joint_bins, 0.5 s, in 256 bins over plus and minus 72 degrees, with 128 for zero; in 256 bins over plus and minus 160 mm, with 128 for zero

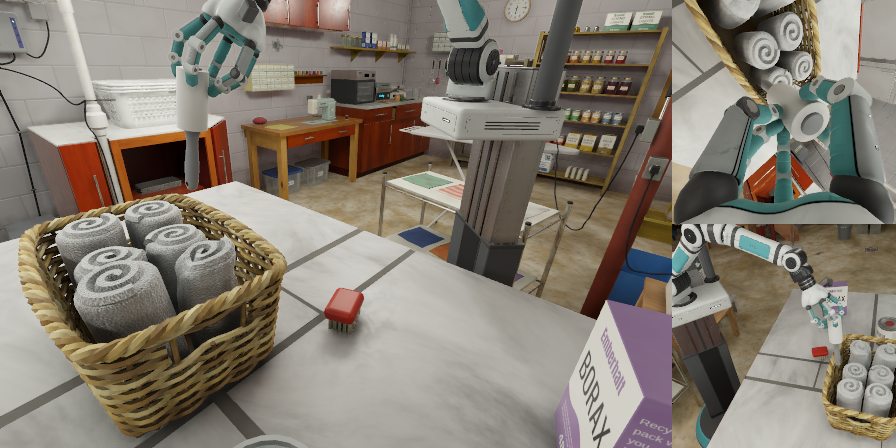R joints -37 40 67 -12 42 79, 711 443 427, 50 19 -85, 73 -62 29, 37, tips 0 -15 145, 41 -15 145, 28 39 146, -11 14 144, -8 -2 140. Torso joints 986. Camera 537 1072 467, -7 -90 -43, -100 7 2

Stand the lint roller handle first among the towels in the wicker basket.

132 151 106 134 136 132 36 128 128 127 127 128 127 128 128 128 128 128 129 127 128 128 128
